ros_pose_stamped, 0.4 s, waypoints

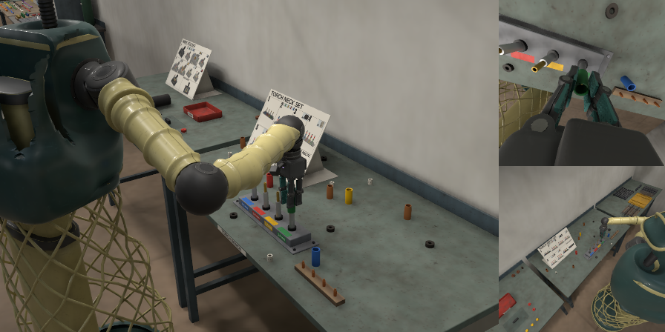R 362 -618 146, 0 0 -100, -40 -92 0, 22. Base. Camera -858 -1429 957, 71 56 -43, 60 -80 -5
pose: {position: {x: 0.3616, y: -0.6177, z: 0.1456}, orientation: {x: -0.979, y: 0.204, z: 0.000, w: 0.000}}
gripper: {position: 0.0216}
base: {forward: 0.0000, left: 0.0000, turn_left: 0.000}

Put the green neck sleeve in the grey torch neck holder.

pose: {position: {x: 0.3622, y: -0.6179, z: 0.1349}, orientation: {x: -0.979, y: 0.204, z: 0.000, w: 0.000}}
gripper: {position: 0.0135}
base: {forward: 0.0003, left: 0.0000, turn_left: 0.000}
